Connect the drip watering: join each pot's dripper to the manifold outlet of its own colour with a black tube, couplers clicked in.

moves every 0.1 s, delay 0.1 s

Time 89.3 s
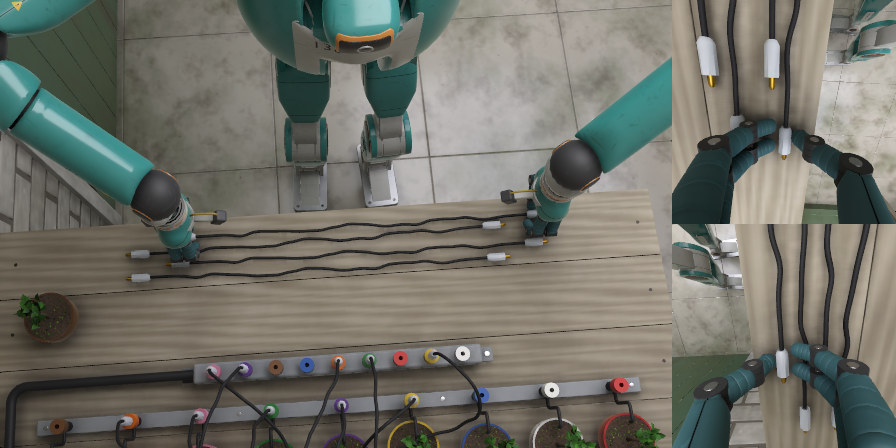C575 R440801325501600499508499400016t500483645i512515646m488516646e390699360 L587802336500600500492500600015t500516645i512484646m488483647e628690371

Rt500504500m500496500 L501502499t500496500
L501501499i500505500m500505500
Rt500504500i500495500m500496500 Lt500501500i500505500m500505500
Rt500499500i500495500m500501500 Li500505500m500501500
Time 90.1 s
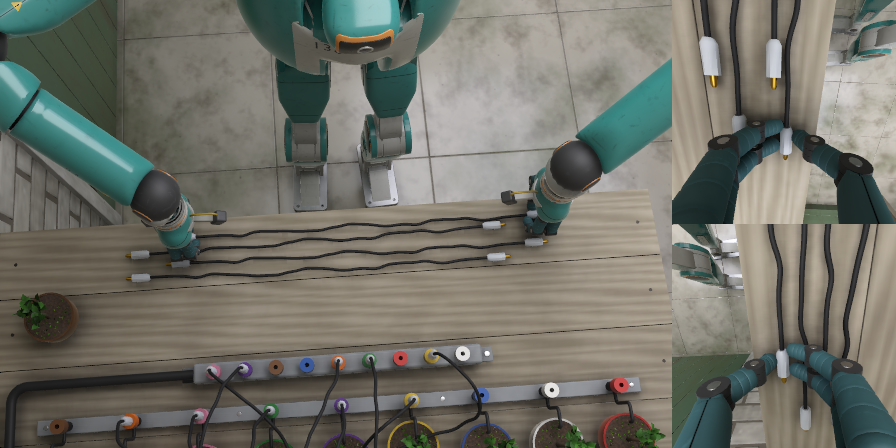C575 R440801325501600500508500400009t500485645i512511646m488512646e390699360 L587802336500600499492501600010t500517645i512491647m488488647e628690371

R500499500 L500499500t500466479i500526485m500527485
R500487500t500531480 L500487500m500527485
R501471500t500529482i500476487m500476487 L499471500500499500500t500470482i500524487m500525486
R502453501501503499500t500524487i500480490m500480490 L498452500500497501500t500476487i500520490m500521490e506473519
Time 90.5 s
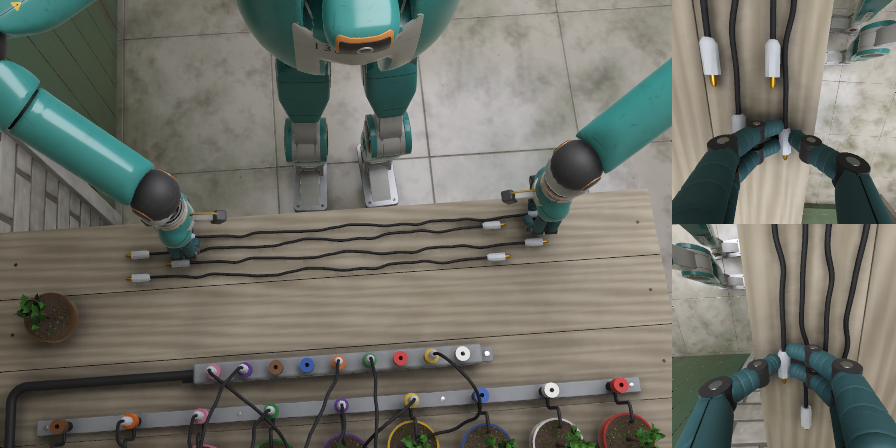C575 R440797325501600500508500400005t500488644i512510646m488511646e388696362 L587798336500600499492501600005t500512644i512491646m488490646e629687374

R504441500504506497500t500522489i500482492m500482492 L497440499501494503500t500478489i500518491m500519491e507469525
R507437496506509494500t500524488i500481491m500480491 L500436495501490504500t500476487i500519490m500521490
R511437490507512491500t500527484i500478488m500478489 L505437490501486506500t500473485i500522488m500523488
R519445481507514486500t500530481i500475486m500475487 L512445481501484507500t500470482i500525486m500526486
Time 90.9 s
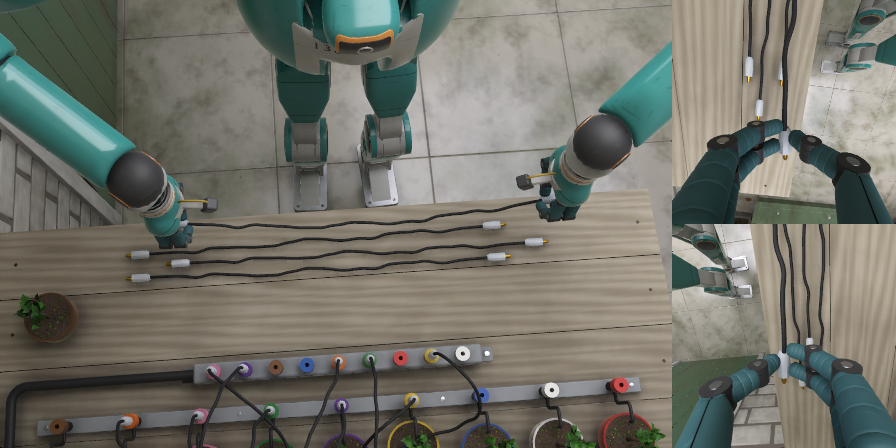C575 R442771324508600505497505400006t500488644i512510646m488511646e386687369 L587771334495600499480500598005t500513644i512491646m488490646e633676386

R527452472505516482500t500531480i500474486m500474486e507490495 L519451472499482508500t500469480i500526485m500527485
R535465466504516480500 L524464465497481509500
R543476462503515479500t500529482i500476487m500475487 L528476460495481509500t500474485i500522488m500523488
R548488461503514477500i500475487 L530488459493480509500t500478489i500518491m500520491e500502498
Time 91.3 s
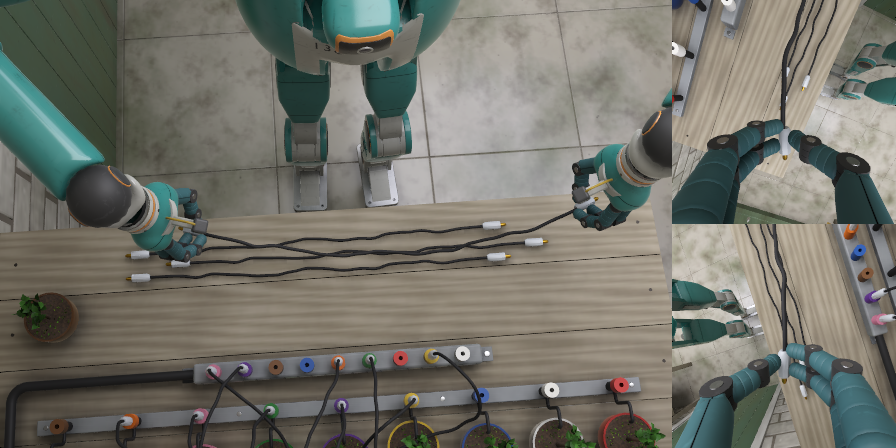C575 R456752311536593507477516404005t500489644i512510646m488511646e390685363 L595752321483598493454498589004t500512644i512491646m488490646e635675391

R550497461501514476500t500531480i500474485m500474486 L529496459491480509500t500477488i500520490m500521490
R551502462498514476500 L527500459488480509500t500473485i500522488m500524488
R552503464496513476500 L524501461486481509500t500470482i500525486m500526486
R554503468492513476500e511527485 L521501463484482510500t500469481m500527485
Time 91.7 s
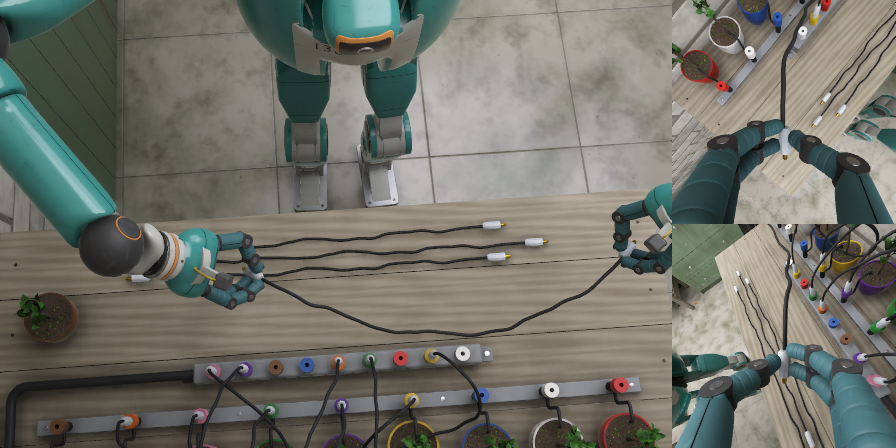C575 R479750294567574497466527410005t500489644i512510646m488511646e397695354 L608750302474593472429501571005t500512644i512491646m488490646e636678390

R555504472488514476500e509533488 L518502466481483510500i500526486
R555504480485514477500e508540491 L514502474479483510500
R554506488484515479500 L510504481479484511500
R549508495482517481500 L505508486477486511500
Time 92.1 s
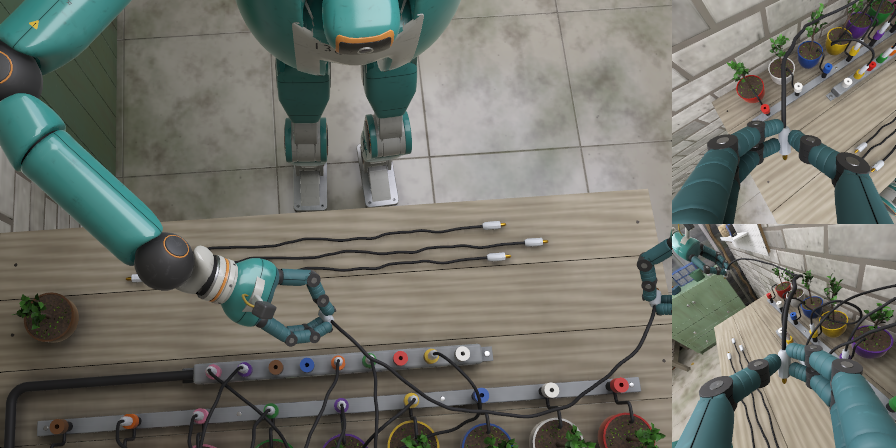C575 R504750282585544471457525413005t500489644i512510646m488511646e402710348 L615750288472576441413506549004t500512644i512491646m488490646e640683394

R544515501481518483500 L501515489476487511500
R537523503482520486500e528534487 L498521489476487509500
R529528502483523490500e535542488 L498525487476487507500
R521533500486526495500 L496528485477488506500t500472483i500524487m500525487
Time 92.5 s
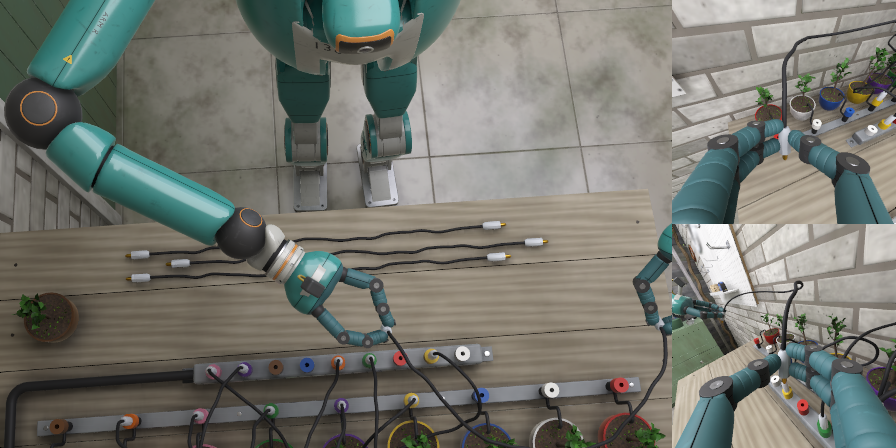C575 R522757280578513439438515423005t500489644i512510646m488511646e414725343 L616756282478546414404505528004t500512644i512491646m488490646e641690392

R515533498488528498500 L497530484480489505500t500475486i500521489m500522489
R510531497491529501500 L498528484482490504500
R507531497494529504500t500528483i500476488m500476488 L498529484483491503500t500476488i500520490m500521490
R505530495496529506500t500531480i500474485m500474486e554535507 L498528482484492502500t500473485i500522488m500524488
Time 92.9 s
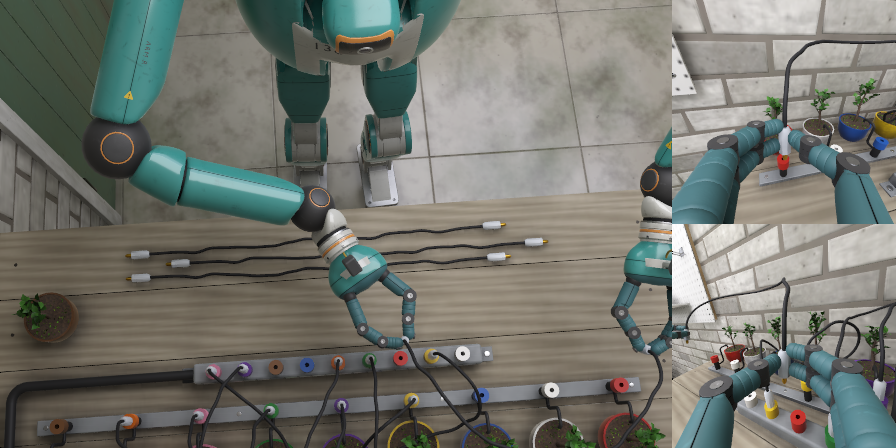C575 R527771279547500411412506454005t500489644i512510646m488511646e434744343 L615769275491518402401504510005t500512644i512491646m488490646e637707380

R504528494498528506500e554533512 L498527482486493501500t500470482i500525486m500526486
R503523495500518504500e537524512 L499522484491496501500t500469480i500526485m500528485
R501517496 L499515487
R500507497500501500500t500529482i500476487m500475487 L499505492t500473485i500522488m500524488
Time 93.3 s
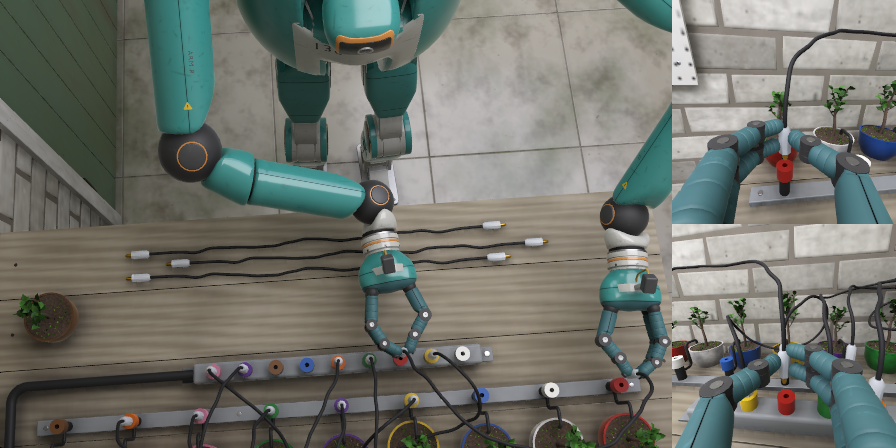C575 R528782276516500401401498484005t500489644i512510646m488511646e450754347 L615779267498501400400503502004t500512644i512491646m488490646e629722371

Rt500524487i500480490m500480490 Lt500478488i500519490m500520490
Rt500522488i500481491m500481491 L501501500
R500500500
hold
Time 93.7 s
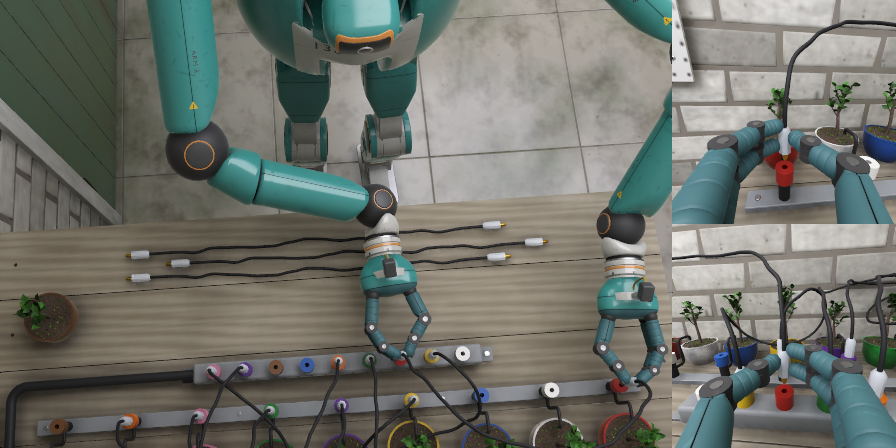C575 R528783276516500401401499484006t500488644i512510646m488512646e451754347 L615780266499501400400503502005t500512644i512491646m488490647e629722371

hold
hold
hold
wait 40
R501504500499500502500 L498504499499500498500
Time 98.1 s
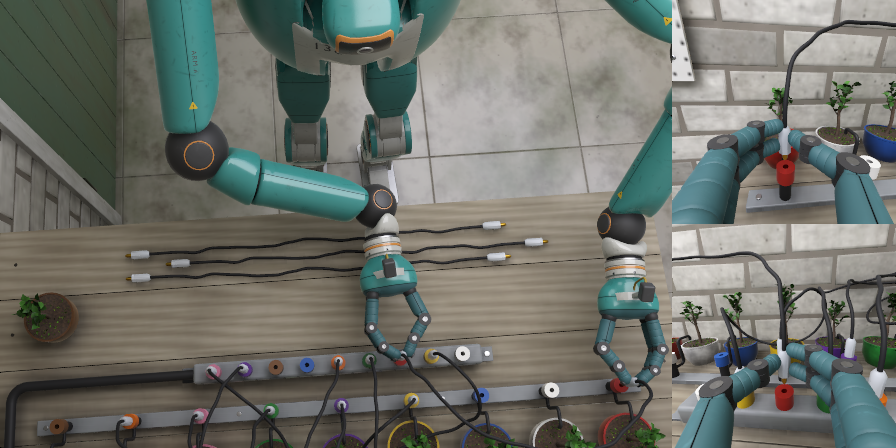C575 R528783276516500401401499484006t500488644i512510646m488512646e451754347 L615780266499502400400503502005t500512644i512491646m488490647e629722371

R501507500499500504500 L497508498498500496500
R501509500 L498510499499500497500
R500509500 L499509500
R500512500 L500512500
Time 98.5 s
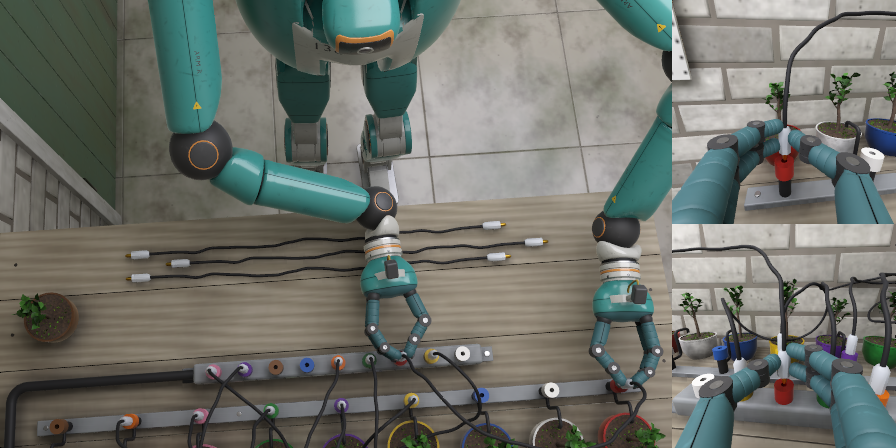C575 R528787275516500401401495484006t500488644i512510646m488512646e452756348 L614784265499500400400507501005t500512644i512491646m488490647e627726370

R500513500 L500513500
R500509500 L500509500
Rt500524487i500480490m500480490 Lt500475486i500522489m500523489
R500507500501499500500t500527484i500477488m500477489 Lt500472483i500524487m500525486
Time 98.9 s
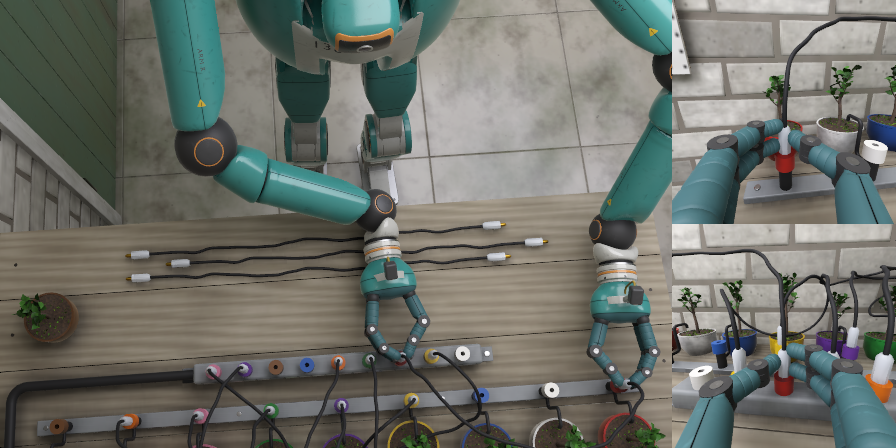C575 R528789276516499401401495484006t500488644i512511646m488512646e454757349 L614786265499499400400507501005t500512644i512491646m488490647e625729369

Rt500530482i500475487m500475487 Lt500469481i500527485m500528485
Rt500531480i500473485m500474486
hold
hold
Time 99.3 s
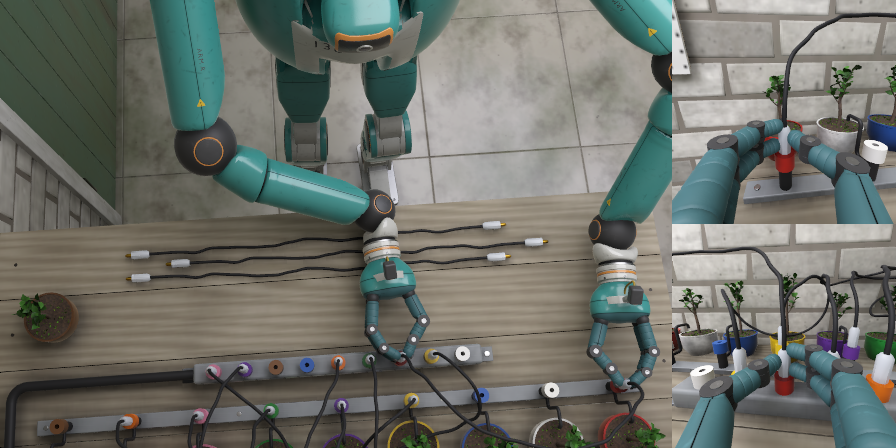C575 R528789276517498401401495484005t500489644i512511646m488512646e453757349 L614786265499498400400507501004t500512644i512491646m488490647e625729369

R500510499503500501500 L500511500504500499500
R500513499505500501500 L500515500505500499500
R500515500505500501500 L500518501505500500500
R500517500 L500520500
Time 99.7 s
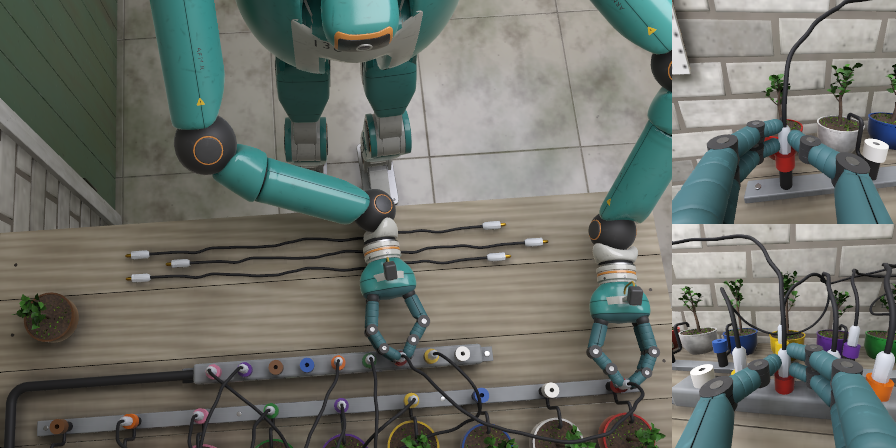C575 R528789276516500401401495484005t500489644i512511646m488512646e454757349 L614786265499500400400508501004t500512644i512491646m488490647e625729369

R500517500504500501500
R500516499
R500512499503500501500e498500498 L499514500e500498498
R500507500502500501500e498499497 L499509500503501500500
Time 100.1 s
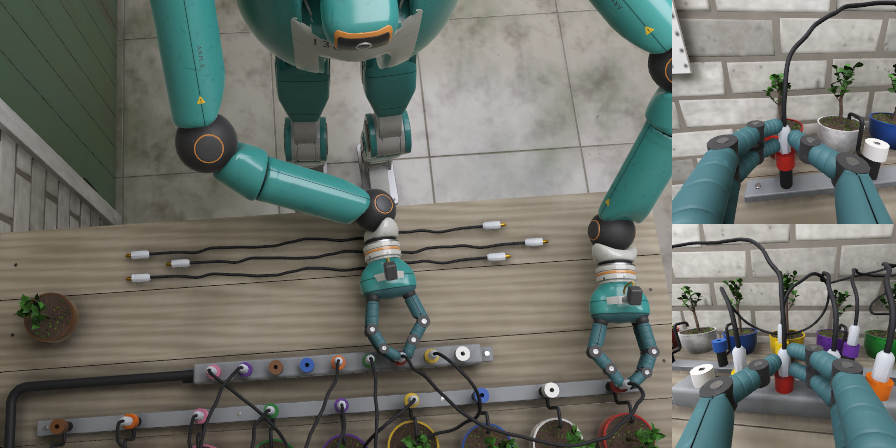C575 R528789276516500401401495484005t500489644i512511646m488512646e454757349 L614787265500500400400507500004t500512644i512491646m488490647e625729368

R500504499501500500500 L499505500502501500500
R500502499500500500500 L499502500501501500500
R499501499 L499501500
R499500499
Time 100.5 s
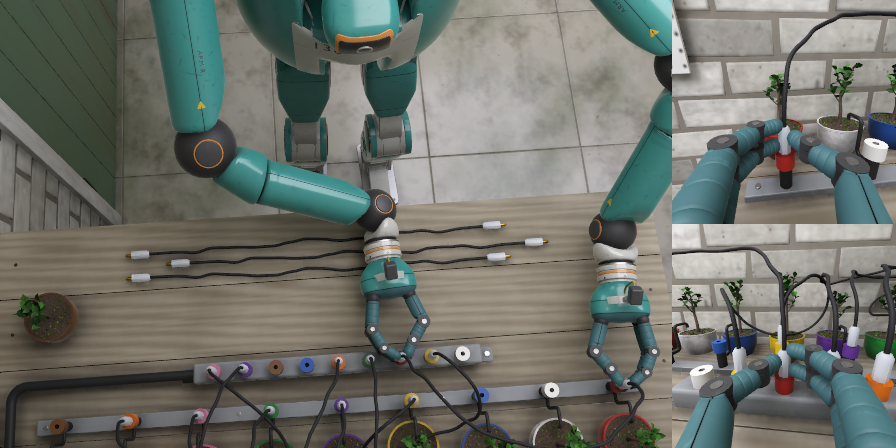C575 R528789276516499401401495484005t500489644i512511646m488512646e453757348 L614786265499500400400507501004t500512644i512491646m488490647e626728369

L499501500500500500500
hold
Rt500526485i500477489m500477489 Lt500471482i500525486m500526486
Rt500525486i500479489m500479490 Lt500476487i500521489m500522489
Rt500526485i500478489m500478489 Lt500477488i500520490m500521490
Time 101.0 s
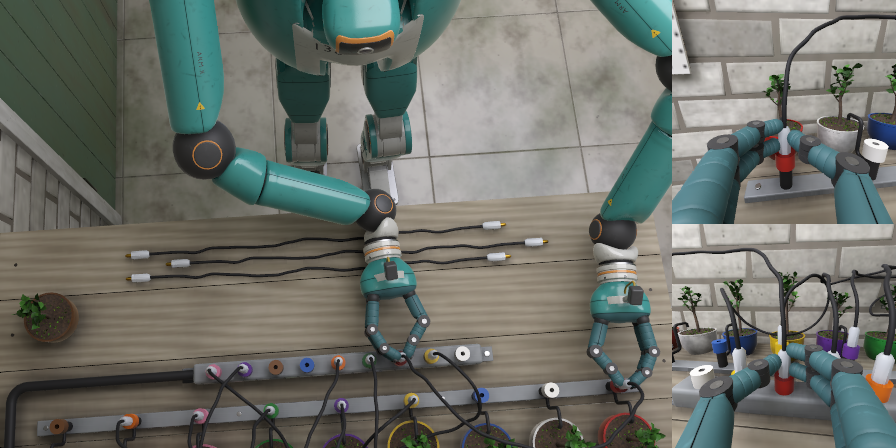C575 R528789276516500401401495484005t500489644i512511646m488512646e453757348 L614786265499500400400507501005t500512644i512491646m488490647e626727369

R500502500t500519490i500484492m500483492 Lt500483492i500514493m500515493
Rt500506498i500496498m500495498 L499503500t500495498i500503498m500504497
R499503500t500495501i500504500m500503500 L499503501t500504501i500494500m500496500
R499503502t500494501i500505500m500504500 L500502502t500505501i500494500m500495500
R498502508500500500500t500494501i500505500m500504500 L500502506501500500500t500505502i500494500m500495500
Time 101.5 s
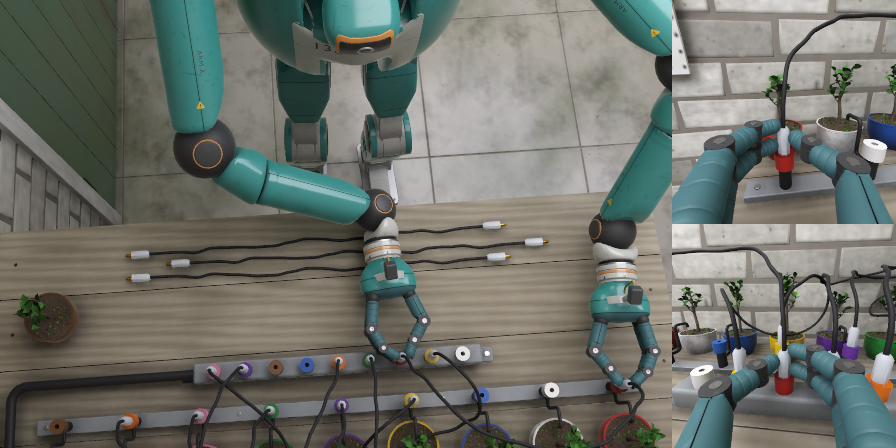C575 R528789276516499401401495484012t500485645i512513646m488514646e453757349 L614786265499499400400507501011t500515645i512487646m488486647e626727369

R497500518500499500500 L500502513502500501500t500503501i500497500m500497500
R494493534500494501500t500499500i500501500m500501500e474498498 L501499525502500500500m500499500
R492482545501487502500t500501500e459488494 L501494535504502499500
R490472540501479503500e448474490 L501488534510505497500
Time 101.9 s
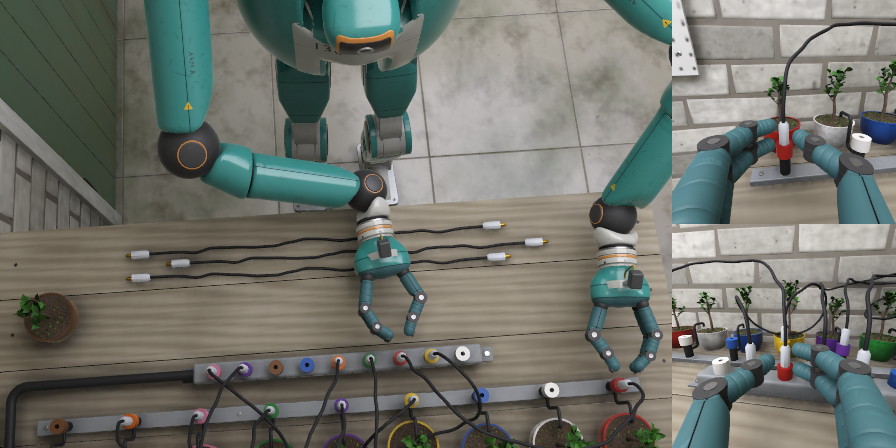C575 R526784289526500403404494474017t500482645i512516646m488516646e442755348 L615784276498503400400507502017t500518646i512484646m488483647e632721375

R488466528501474504500e443459488 L501482528516508495500t500499500
R480465519503472506500e437445490 L501478523520511494500
R472467514505473508500e435435498 L500475519522512494500
R464475511506476511500e439433509 L497474517524513494500
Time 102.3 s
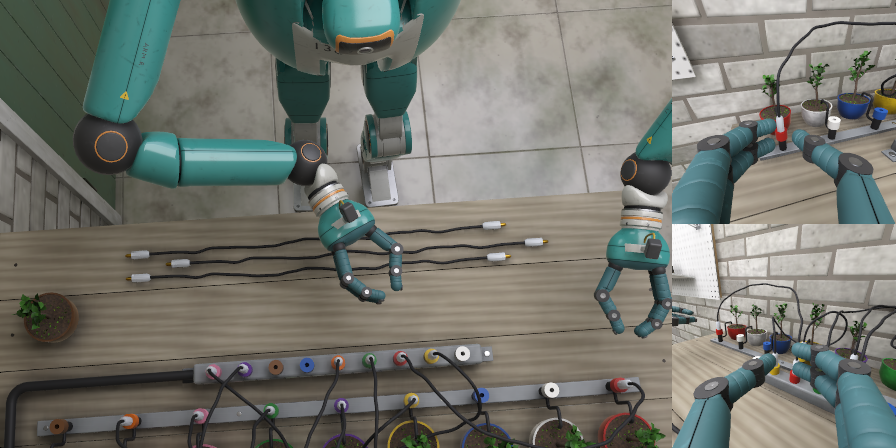C575 R518769299561508421422488439016t500483645i512516646m488516646e415733344 L614775286485531406403513520016t500517646i512484646m488484647e640700387

R459482509507478513500e444435519 L495473516525514494500
R459489508509481513500 L492480516525515494500
R462492506510484513500 L489485515524516493500
R462494505510485514500 L486488516523516491500
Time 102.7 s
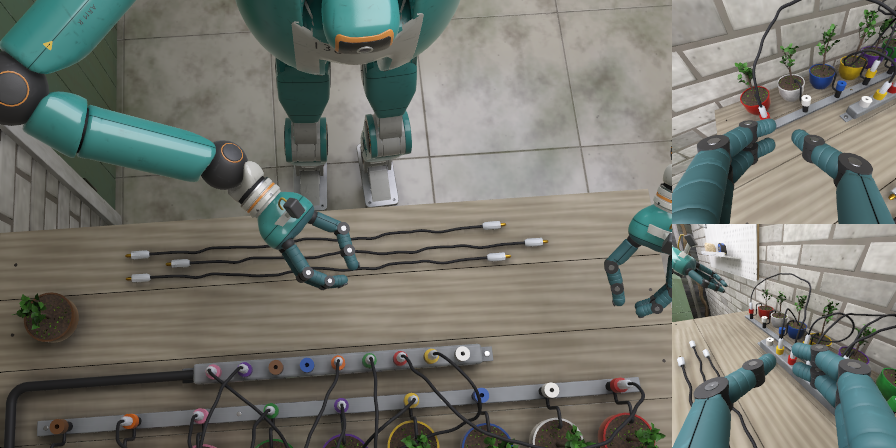C575 R501764304577530443446483418016t500483645i512516646m488516646e395708354 L610765294470563428411510545016t500517646i512484646m488484647e642687396

R461494505510485515500 L483490518522516490500
R456496505512484517500 L480493520521516489500
R452496505513484519500e487471523 L477494521520516489500
R450497506512485521500e492475518 L475497523517517489500
